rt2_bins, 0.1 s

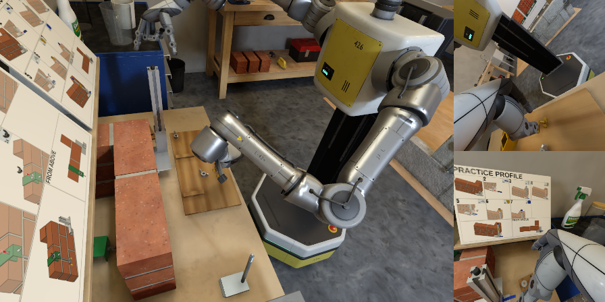R 709 -171 382, 18 40 -90, 83 -55 -8, 74, tips 9 -10 133, 17 112 134, 6 47 80, -11 44 71. L 543 93 78, 11 -32 -94, 95 31 0, 10, tips 15 -32 134, 17 -70 136, 7 -47 81, -11 -44 72. Base. Camera 774 637 732, -28 -66 -70, -95 31 9

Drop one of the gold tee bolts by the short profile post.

0 128 128 128 128 128 128 73 128 128 128 128 128 128 128 128 128 128 128 128 129 125 119 127 128 129 229 128 128 128 128 128 128 128 128 128 128 128 128 128 128 128
